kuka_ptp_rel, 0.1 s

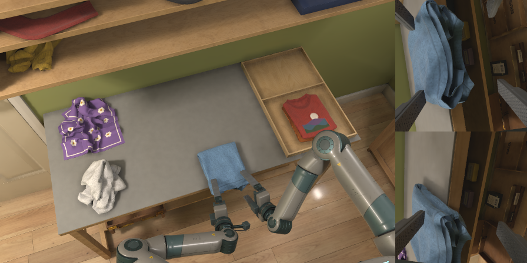R joints 91 -1 -137 122 -163 92 54, 573 26 788, 84 12 -53, -53 0 -85, 126. L joints 69 44 -114 133 -9 -80 18, 573 158 788, 84 -15 -52, -53 0 -85, 125. Torso joints 650. Base. Camera 133 369 2191, 47 -14 -87, -30 -95 -1

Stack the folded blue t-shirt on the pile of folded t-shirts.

R: PTP_REL {A1 0.33, A2 0.31, A3 0.14, A4 -0.90, A5 0.09, A6 -1.27, A7 -0.51}
L: PTP_REL {A1 0.37, A2 -0.13, A3 0.41, A4 -1.14, A5 0.69, A6 1.16, A7 -0.17}
